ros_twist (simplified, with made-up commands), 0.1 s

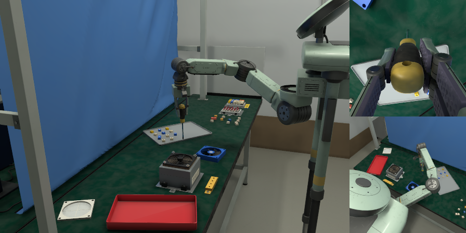R 759 -31 214, 1 -13 -99, 86 51 -6, 30. Base. Camera 257 1463 712, 32 -89 -31, -94 -33 -2

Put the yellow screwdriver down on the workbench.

twist: {linear: {x: 0.034, y: -0.189, z: -0.140}, angular: {x: -0.10, y: -0.22, z: -1.44}}
gripper: {position: 0.021}
cmd_vel: {linear: {x: 0.000, y: 0.000}, angular: {z: 0.00}}
